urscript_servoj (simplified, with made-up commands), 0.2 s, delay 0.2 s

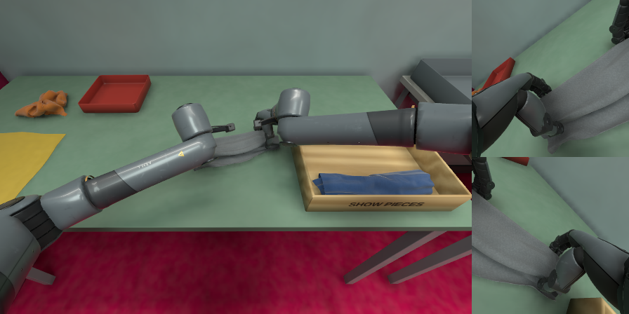R joints 80 53 -98 97 52 -41 68, 665 -93 25, -1 1 -100, 96 27 -1, 59, tips 17 10 123, 27 86 125, 6 85 125, -15 79 121. L joints 43 40 -54 105 22 -86 79, 612 108 25, -1 -2 -100, -96 -28 1, 59, tips 17 -8 124, 27 -83 124, 6 -83 125, -15 -76 121. Torso joints 582. Base. Head 0 49. Camera 129 0 535, 66 0 -75, 0 -100 0
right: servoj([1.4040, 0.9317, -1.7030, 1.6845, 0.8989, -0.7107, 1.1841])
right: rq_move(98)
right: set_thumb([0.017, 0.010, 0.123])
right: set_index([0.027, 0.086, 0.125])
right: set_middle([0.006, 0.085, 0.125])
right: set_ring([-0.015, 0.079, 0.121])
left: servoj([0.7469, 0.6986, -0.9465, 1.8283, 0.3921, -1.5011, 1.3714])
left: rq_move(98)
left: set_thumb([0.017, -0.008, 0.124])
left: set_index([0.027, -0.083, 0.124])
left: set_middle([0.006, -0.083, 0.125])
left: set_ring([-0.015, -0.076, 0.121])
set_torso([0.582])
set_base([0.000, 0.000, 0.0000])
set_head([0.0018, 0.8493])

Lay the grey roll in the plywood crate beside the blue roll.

right: servoj([1.4258, 0.9566, -1.6904, 1.7130, 0.9261, -0.7290, 1.1680])
right: rq_move(138)
right: set_thumb([0.018, 0.022, 0.123])
right: set_index([0.027, 0.078, 0.125])
right: set_middle([0.006, 0.080, 0.124])
right: set_ring([-0.016, 0.079, 0.121])
left: servoj([0.7617, 0.7020, -0.9265, 1.8518, 0.4096, -1.5353, 1.3631])
left: rq_move(138)
left: set_thumb([0.018, -0.022, 0.123])
left: set_index([0.026, -0.076, 0.124])
left: set_middle([0.006, -0.078, 0.124])
set_base([0.000, 0.000, 0.0002])
set_head([0.0029, 0.8482])
